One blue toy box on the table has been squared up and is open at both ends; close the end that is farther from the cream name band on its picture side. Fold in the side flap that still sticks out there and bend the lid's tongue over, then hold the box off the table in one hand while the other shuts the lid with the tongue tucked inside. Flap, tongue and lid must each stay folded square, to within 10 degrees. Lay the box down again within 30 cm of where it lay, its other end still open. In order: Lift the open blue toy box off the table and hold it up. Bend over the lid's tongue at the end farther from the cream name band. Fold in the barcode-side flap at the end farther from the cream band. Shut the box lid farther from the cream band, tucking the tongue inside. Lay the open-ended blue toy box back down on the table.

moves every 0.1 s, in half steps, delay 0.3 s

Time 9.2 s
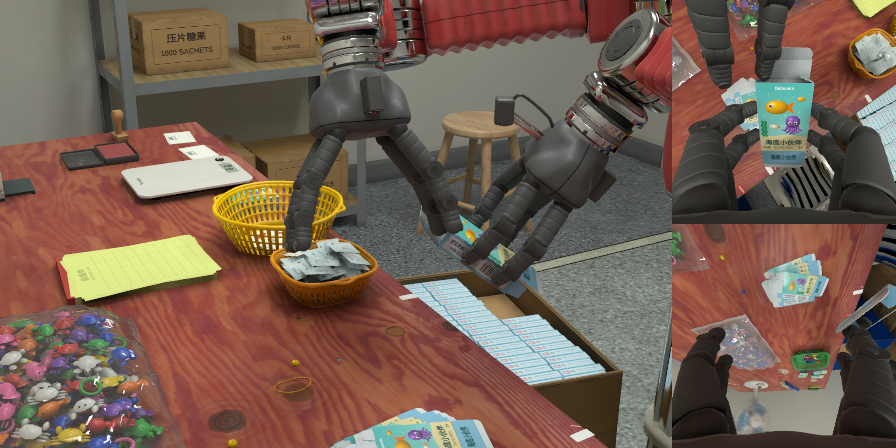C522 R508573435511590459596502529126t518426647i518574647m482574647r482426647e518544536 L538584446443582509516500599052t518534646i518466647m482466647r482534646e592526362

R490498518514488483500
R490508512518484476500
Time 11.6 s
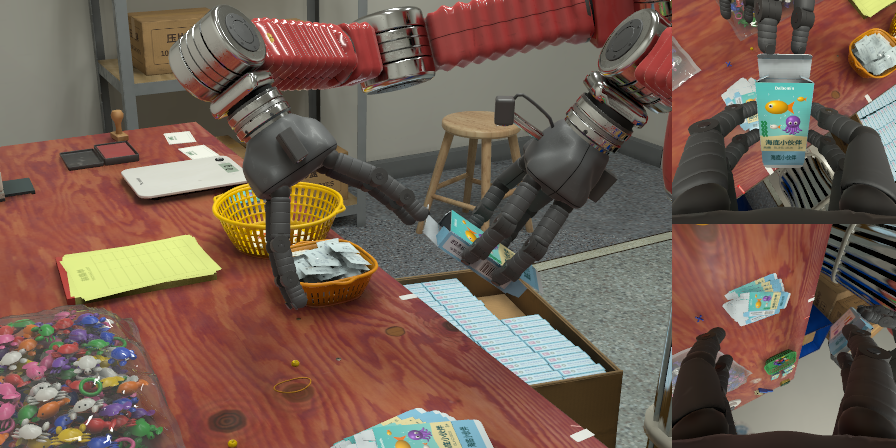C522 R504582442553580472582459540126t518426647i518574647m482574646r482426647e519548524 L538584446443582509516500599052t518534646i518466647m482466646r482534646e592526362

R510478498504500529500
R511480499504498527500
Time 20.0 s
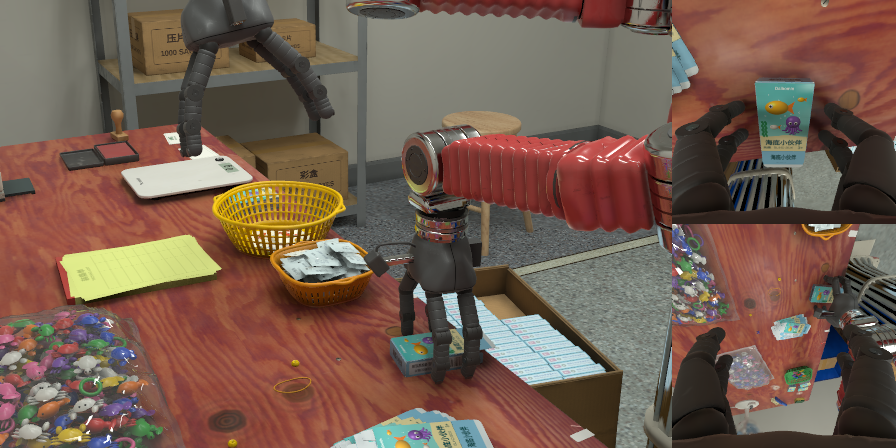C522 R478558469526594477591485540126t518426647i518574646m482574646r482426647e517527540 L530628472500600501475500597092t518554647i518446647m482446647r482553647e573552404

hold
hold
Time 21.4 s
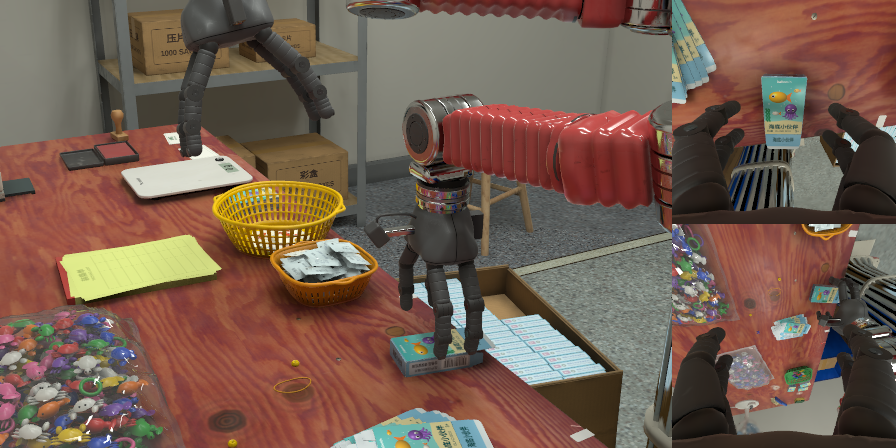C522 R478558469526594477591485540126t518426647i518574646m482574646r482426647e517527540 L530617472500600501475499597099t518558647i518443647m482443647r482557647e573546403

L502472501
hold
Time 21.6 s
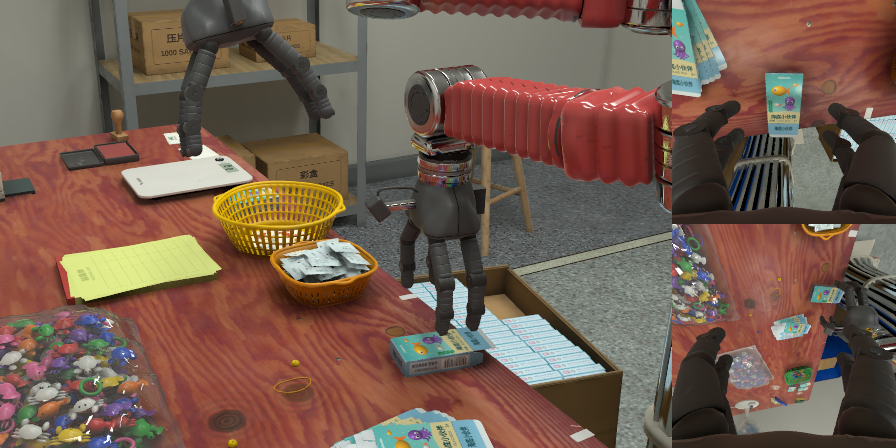C522 R478558469526594477591485540126t518426647i518574646m482574646r482426647e517527540 L530609472500600501475499597099t518558647i518443647m482443647r482557647e572542402

hold
hold
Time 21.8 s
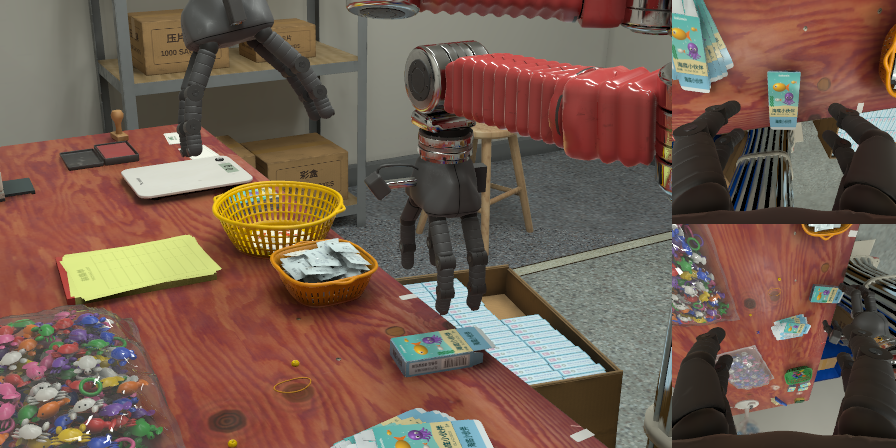C522 R478558469526594477591485540126t518426647i518574646m482574646r482426647e517527540 L530604472500600501475499597099t518558647i518443647m482443647r482557647e572539401

hold
hold
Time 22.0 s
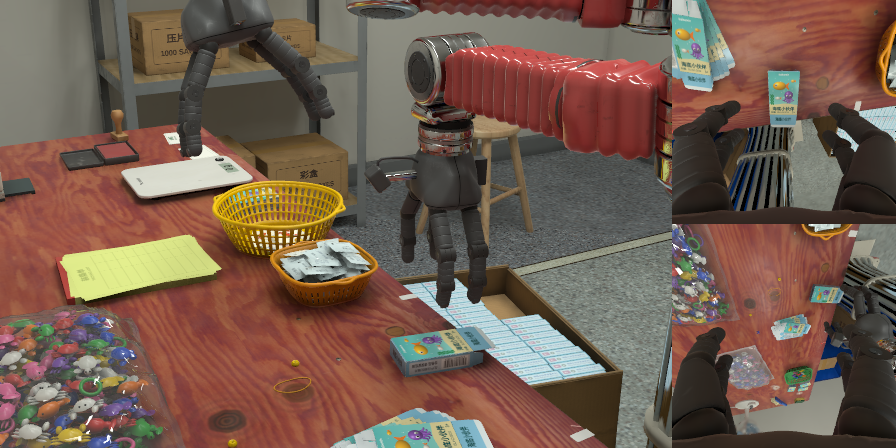C522 R478558469526594477591485540126t518426647i518574646m482574646r482426647e517527540 L530602472500600501475500597099t518558647i518443647m482443647r482557647e572538401

hold
hold
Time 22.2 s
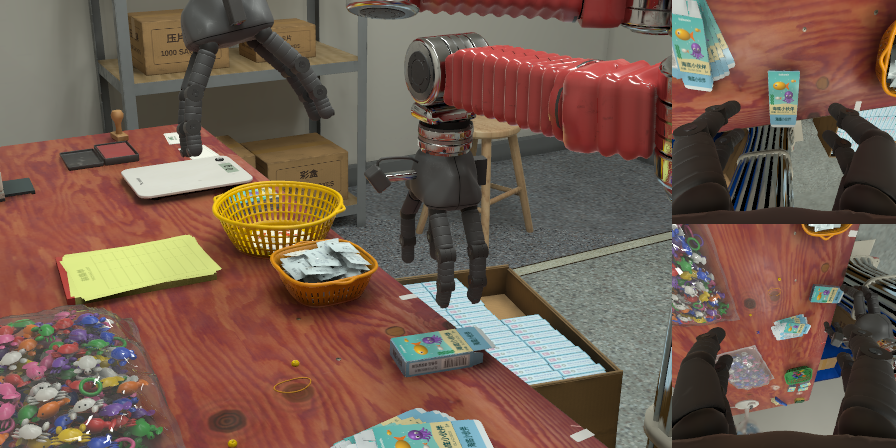C522 R478558469526594477591485540126t518426647i518574646m482574646r482426647e517527540 L530602472500600501475500597099t518558647i518443647m482443647r482557647e572538401

hold
hold
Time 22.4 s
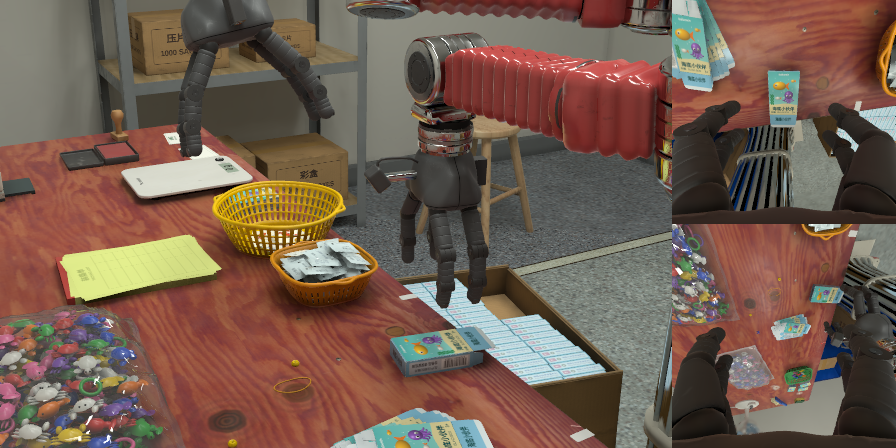C522 R478558469526594477591485540126t518426647i518574646m482574646r482426647e517527540 L530603472500600501475500597099t518558647i518443647m482443647r482557647e572538401

hold
hold
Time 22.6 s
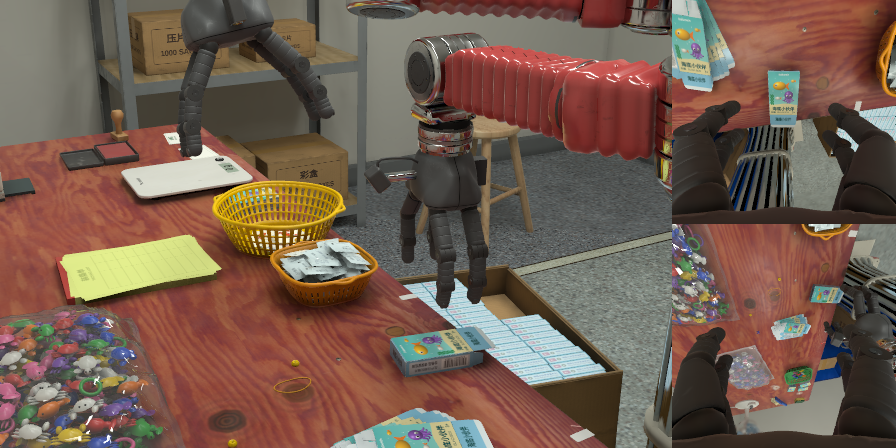C522 R478558469526594477591485540126t518426647i518574646m482574646r482426647e517527540 L530603472500600501475500597099t518558647i518443647m482443647r482557647e572538401

hold
hold
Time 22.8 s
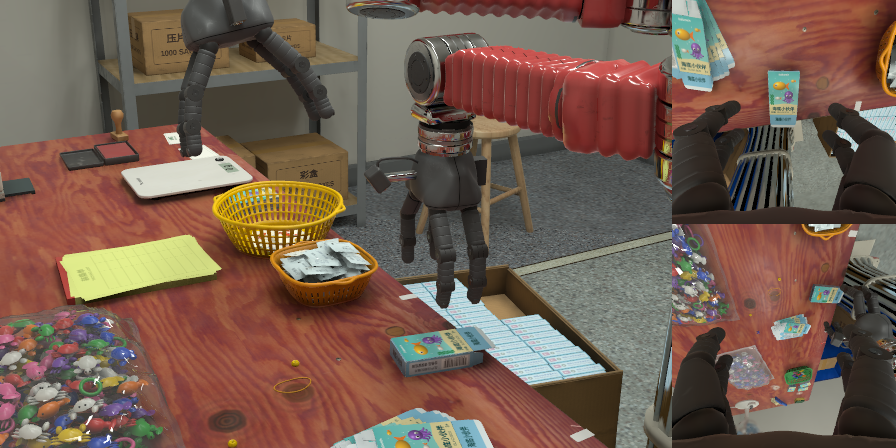C522 R478558469526594477591485540126t518426647i518574646m482574646r482426647e517527540 L530603472500600501475500597099t518558647i518443647m482443647r482557647e572538401

done
